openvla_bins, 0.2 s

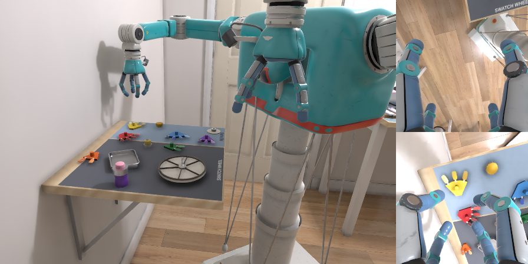R -243 -152 983, -3 92 38, 42 35 -83, 57, tips 0 -40 123, 30 0 123, 0 30 123, -30 0 123. L 133 -52 457, -3 92 38, -41 -36 84, 126, tips 0 73 123, 73 0 123, 0 -73 123, -73 0 123. Base. Camera 383, 3 -93 -38

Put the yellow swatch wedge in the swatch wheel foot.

125 145 135 128 128 128 73 128 133 128 123 128 128 128 123 128 133 128 128 128 128 128 128 128 128 255 128 128 128 128 128 128 128 128 128 128 128 128 128 128 128
